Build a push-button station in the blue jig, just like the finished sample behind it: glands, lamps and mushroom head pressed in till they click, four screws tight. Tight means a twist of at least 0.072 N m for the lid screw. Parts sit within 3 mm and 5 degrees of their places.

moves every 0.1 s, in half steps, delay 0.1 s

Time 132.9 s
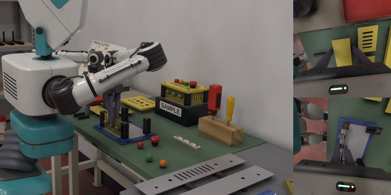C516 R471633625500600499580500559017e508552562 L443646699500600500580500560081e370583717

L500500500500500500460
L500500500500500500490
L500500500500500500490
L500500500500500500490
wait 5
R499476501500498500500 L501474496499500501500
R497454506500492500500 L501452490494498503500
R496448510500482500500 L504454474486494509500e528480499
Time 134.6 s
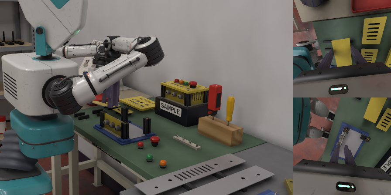C516 R469617630500600500563500578020e505547564 L444634688487597479573524564069e381579717

R494456519500468500500 L509472454474488517500
R492454517500468500500 L509472454474488517500
R494456519500468500500 L509474454471488517500
R494460519500470500503 L509474454471490517500
R496470513500478500500 L509476454473490518500
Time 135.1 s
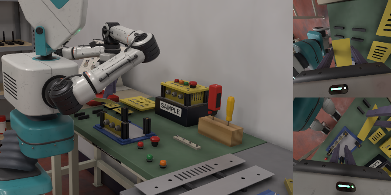C516 R467604635500600500535500594020e501545569 L447626675475584452559553561069e390580715

R498480509501488499500 L511476456473488518500
R499490504501494499500 L511478456473488518500e521512495
R499496501500498500503 L511478456473490518500e519514493
L512480454474488517500e515516495
L513480455474488517500
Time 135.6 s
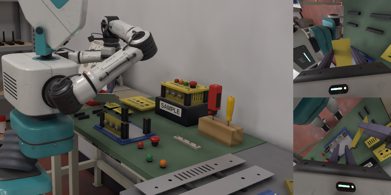C516 R467599637500600500524500597023e499544571 L450620663467563429542577549069e397584713

L512480457471488517500
L512482457471488517500
L511484458473490518500
L514484458473490518500
L514484458473488518500
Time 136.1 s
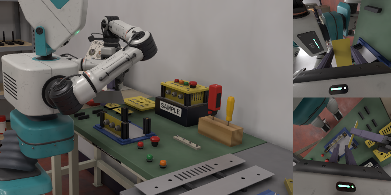C516 R467599637500600500524500597023e499544571 L453615650467536413522593530069e400591712

L512484460473488518500
L514484461472488516500e495542493
L514486464475490515500e497552489
L510488474481492512500e495544490
L508492483486494509500e495530493
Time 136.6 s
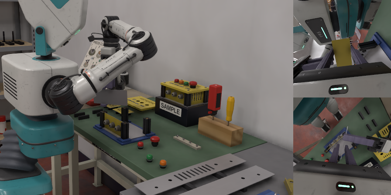C516 R467599637500600500524500597023e499544571 L457610639474507404504600506069e400602710

L502496491
L500498497497500500500
hold
L500500500
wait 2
R500516500501502501500
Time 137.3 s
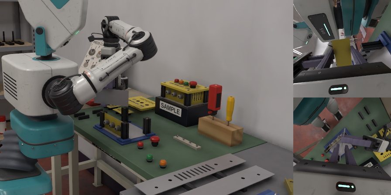C516 R467599637500600500524500597023e499544571 L458609637476500403500600500069e400606709

R500530500
R500530500
R500524500
R500514500
R500504500
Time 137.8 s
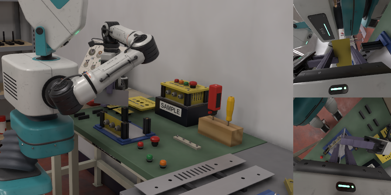C516 R466605637500600500525500597023e501547571 L458609637476500403500600500069e400606709

hold
R500500500500500500477
hold
hold
hold
R500500500
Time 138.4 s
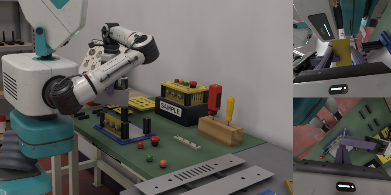C516 R466606637499600500525500597002e501547571 L458609637476500403500600500069e400606709

Re497492497
hold
hold
hold
L500500500500500500515
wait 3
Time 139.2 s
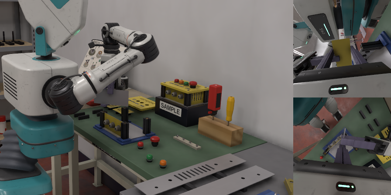C516 R466606637499600500525500597002e501546571 L458609637476500403500600500069e400606709

hold
hold
hold
hold
R501502493500510500500 L505502524501500499500e504510496
R504506487500520500500 L511504548504502496500e512516489
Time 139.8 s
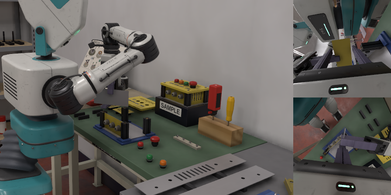C516 R466606637499600500526500597002e501546571 L458609638476500403500600500084e400606709

R505510483500528500500 L511514550515506489500e522506488
R509512481500532500500 L508522542525510485500
R519512485500534500500 L505522537527512482500
R532512494500536500500 L505522537527512482500
R549512509500536500500 L508524539527510482500
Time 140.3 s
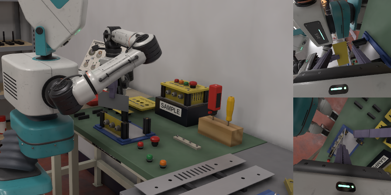C516 R470609633500600501553500585002e503546566 L461614650470521407513597518084e406605706

R563514522500534500500 L508524539527510482500
R576514529500534500500 L508524539529512483500e514462499
R581512533500532500500 L508522539529512483500e511452502
R565508529500526500500 L506522541527512482500e507452504
R543506521500516500500 L508522542529512480500e503460503
